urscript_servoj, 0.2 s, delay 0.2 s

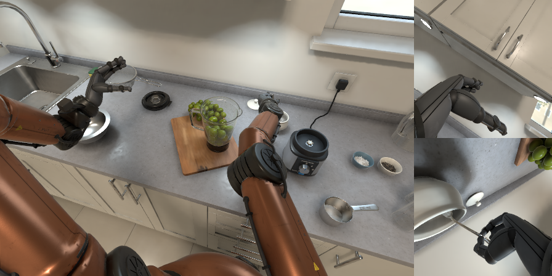R joints -37 94 -73 54 164 13 156, 794 -43 117, 82 -54 -16, 48 82 -30, 0, tips 14 32 89, 16 41 90, 5 38 53, -8 36 47. L joints 50 18 2 115 111 84 -77, 463 383 350, 57 -81 13, -74 -58 -34, 81, tips 13 10 103, 18 -89 104, 3 -89 105, -11 -90 102. Torso joints 184. Camera 55 23 660, 63 19 -76, 29 -96 0
servoj([-0.6377, 1.6492, -1.2698, 0.9370, 2.8613, 0.2341, 2.7146]) # right
rq_move(255) # right
set_thumb([0.014, 0.032, 0.089]) # right
set_index([0.016, 0.041, 0.090]) # right
set_middle([0.005, 0.038, 0.053]) # right
set_ring([-0.008, 0.036, 0.047]) # right
servoj([0.8650, 0.3117, 0.0352, 2.0113, 1.9341, 1.4587, -1.3469]) # left
rq_move(0) # left
set_thumb([0.013, 0.010, 0.103]) # left
set_index([0.018, -0.089, 0.104]) # left
set_middle([0.003, -0.089, 0.105]) # left
set_ring([-0.011, -0.090, 0.102]) # left
set_torso([0.184])

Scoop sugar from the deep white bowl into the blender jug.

servoj([-0.5841, 1.6090, -1.1205, 0.8515, 2.6721, 0.1120, 2.6512]) # right
rq_move(254) # right
set_thumb([0.018, 0.046, 0.082]) # right
set_index([0.019, 0.028, 0.081]) # right
